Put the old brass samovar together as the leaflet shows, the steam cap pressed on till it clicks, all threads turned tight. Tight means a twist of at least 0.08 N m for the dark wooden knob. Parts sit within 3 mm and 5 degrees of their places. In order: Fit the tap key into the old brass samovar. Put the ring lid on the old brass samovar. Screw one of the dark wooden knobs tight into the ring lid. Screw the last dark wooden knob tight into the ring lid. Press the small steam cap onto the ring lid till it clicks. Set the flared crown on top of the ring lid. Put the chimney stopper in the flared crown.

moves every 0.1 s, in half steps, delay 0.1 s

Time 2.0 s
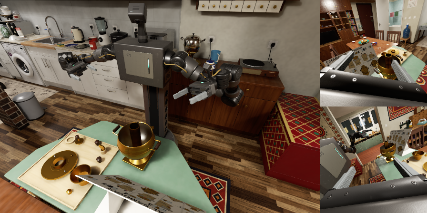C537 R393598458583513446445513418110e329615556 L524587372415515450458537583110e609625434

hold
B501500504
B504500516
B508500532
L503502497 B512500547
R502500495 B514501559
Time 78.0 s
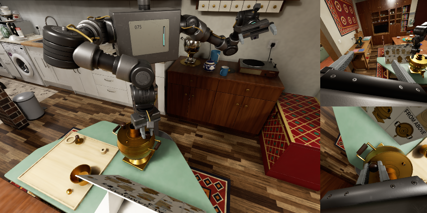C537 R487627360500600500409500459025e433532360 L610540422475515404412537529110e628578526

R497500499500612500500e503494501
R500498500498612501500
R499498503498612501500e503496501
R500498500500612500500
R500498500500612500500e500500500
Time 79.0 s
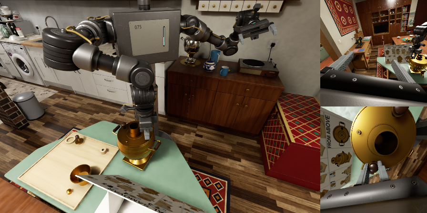C537 R487627360500600500500500600025e432533360 L610541422475515404412537529110e628579526

R500498500498612501500e499502498
R498502501500612500500
R500498500500606500500e503494501
R500500500500568500500
R500498500498526501500
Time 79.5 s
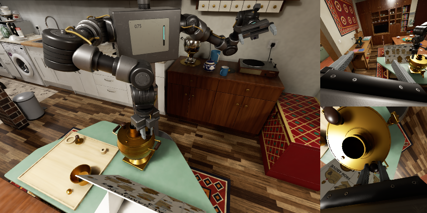C537 R487627360499600500581500558025e432534360 L610541422475515404412537529110e627578526

hold
R500500500500500500500
hold
hold
R501498502500500500507
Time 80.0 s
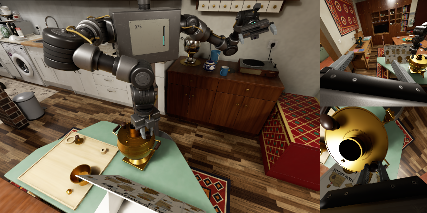C537 R487627360499600500584500554025e432533360 L610540422475515404412537529110e627578526

hold
hold
hold
R497500499500492500500
R497500499500454500500
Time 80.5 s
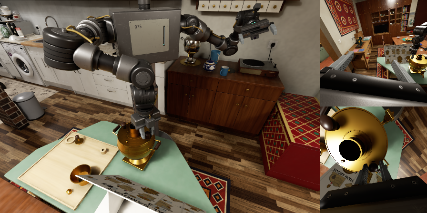C537 R487627360499600500584500555032e433533360 L610540422475515404412537529110e627578526

R500500500500412500500e510480502
R501500502500388500500
R500498500500382500500
R498500501500384500500e511478504
R500500500500382500500
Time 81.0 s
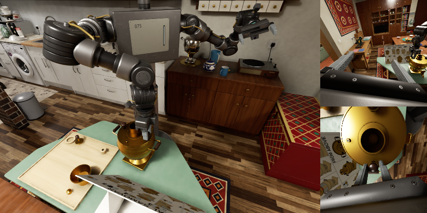C537 R487627360499600500517500599032e434529360 L610541422475515404412537529110e627578526

R500500500502382499500
R500498500502382499500
R499498498500384500500e511472506
R500500500500384500500
R500500500500384500500
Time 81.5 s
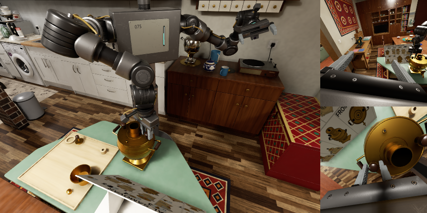C537 R487627360500600500423500564032e436523361 L610540422475515404412537529110e627578526

R501500502500382500500e503494501
R498500501500382500500
R497500499500384500500e500500500
R499498498500384500500e500500500
R500500500500384500500
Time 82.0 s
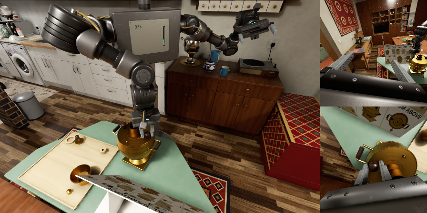C537 R487627360499600500406499467032e438521362 L610540422475515404412537529110e628578526

R500500500500382500500e497504499
R500500500500384500500
R498500501503384501500e497504499
R500498500503382501500
R500500500500384500500e497502499
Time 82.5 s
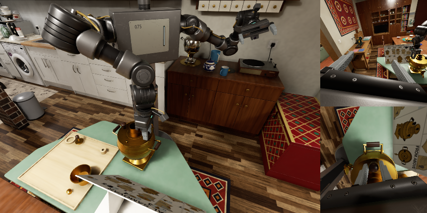C537 R487627360499600500481500402032e438521362 L610540422475515404412537529110e628578526

R500500500499382498500e497502499
R498502501500384500500
R500500500500384500500e500502500
R500498500501384502500
R498500501503388501500
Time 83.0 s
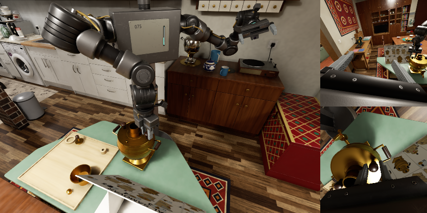C537 R487627360500600500575500434032e438521362 L610541422475515404412537529110e627578526

R500498500502412499500
R500500500500442500500
R500500500500470500500
hold
hold
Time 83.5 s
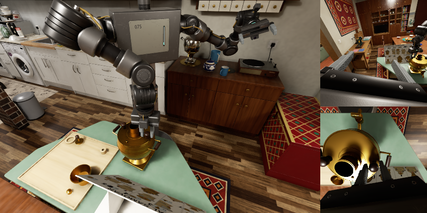C537 R487627360499600500599501485032e440518363 L610540422475515404412537529110e628578526

R500500500500500500491
hold
hold
hold
R500500500500508500497
R500500500500544500500
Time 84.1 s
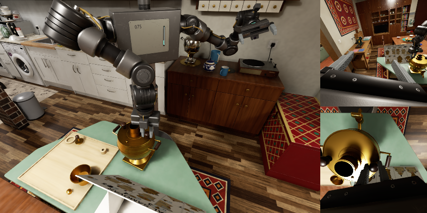C537 R487627360499600500599501485025e440518363 L610540422475515404412537529110e628578526

R500500500500586500500
R498500501498608501500
R498498501498612501500
R500498500500612500500
R500500500499612498500e489518496
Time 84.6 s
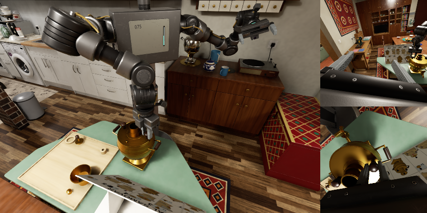C537 R487627360499600500567501426025e437523361 L610540422475515404412537529110e628578526

R500500500497612499500
R500498500498612501500
R501500502500612500500
R500500500500612500500
R498500501500612500500
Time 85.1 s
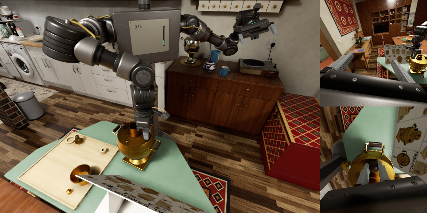C537 R487627360499600500474500403025e435528360 L610540422475515404412537529110e627578526

R500498500498612501500e495514498
R500500500498612501500
R500498500498610501500
R500498500500610500500e500498500
R500500500500612500500
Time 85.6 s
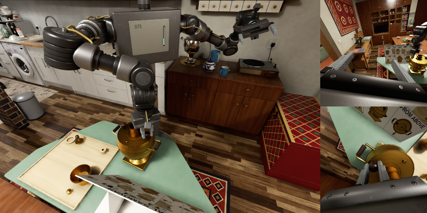C537 R487627360499600500405499469025e433533360 L610540422475515404412537529110e627578526

R500498500498612501500e497502499
R499500503498612501500e503496501
R501498502498612501500
R501498502500612500500e497502499
R500500500500610500500e497496499
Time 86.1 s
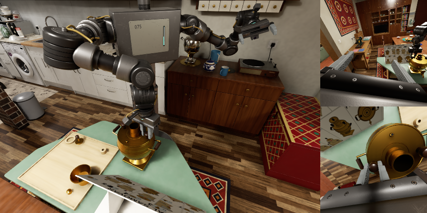C537 R487627360499600500422500563025e433533360 L610540422475515404412537529110e628578526

R500500500500612500500e497494499
R500500500498612501500e497500499
R498498501498612501500e500496500
R498498501500610500500
R500498500500612500500e497504499
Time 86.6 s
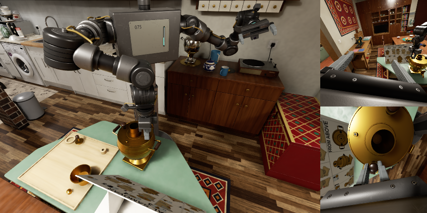C537 R487627360499600500510500600025e433533360 L610541422475515404412537529110e628578526

R500502500500614500500e500498500
R500498500498606501500e500492500
R500498500498568501500
R500498500500528500500
hold
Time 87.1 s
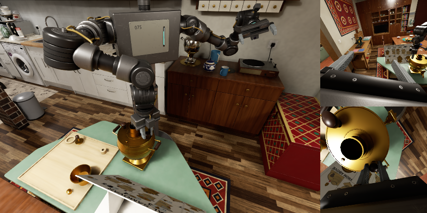C537 R487627360499600500583501556025e433533360 L610541422475515404412537529110e628579526

hold
hold
R501500502500498500507
hold
hold
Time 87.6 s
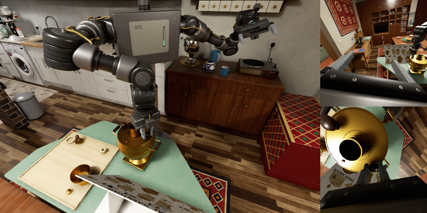C537 R487627360499600500584500554031e432533360 L610540422475515404412537529110e628578526

hold
R497500499500476500500
R498500501500432500500
R500500500500398500500e510478502
R500498500500386500500
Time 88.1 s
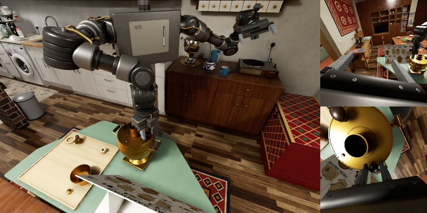C537 R487627360499600500564500577032e432532360 L610540422475515404412537529110e628578526

R500498500500382500500
R498500501500384500500e508478503
R499500498500382500500
R500500500500382500500
R500500500502382499500e513476505
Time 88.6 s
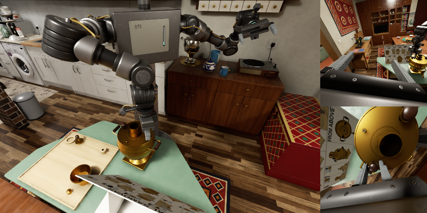C537 R487627360499600500466500594032e435526361 L610540422475515404412537529110e628578526

R500498500502384499500
R500498500500384500500
R501500502500382500500
R500500500500384500500e503498501
R500500500500382500500
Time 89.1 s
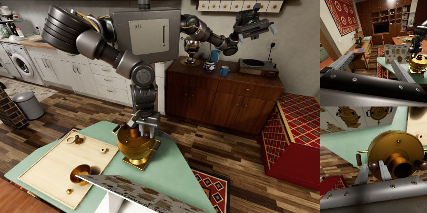C537 R487627360499600500402499518032e438521362 L610540422475515404412537529110e627578526

R497500499500382500500e497504499
R498500501500382500500
R500500500502384499500e500498500
R500498500500384500500e500500500
R500498500500382500500
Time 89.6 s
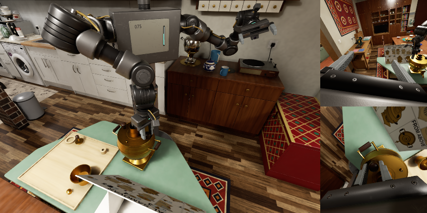C537 R487627360500600500434500425032e438521362 L610540422475515404412537529110e627578526

R498500501500382500500e500502500
R500500500500384500500
R498502501502384499500e497506499
R500500500501382502500e497502499
R500500500501384502500
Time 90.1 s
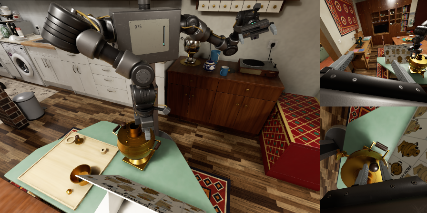C537 R487627360500600500532500405032e438520362 L610540422475515404412537529110e627578526

R500498500500384500500e500500500
R500498500502382499500
R498502501502400499500
R499500498500428500500
R500500500500458500500
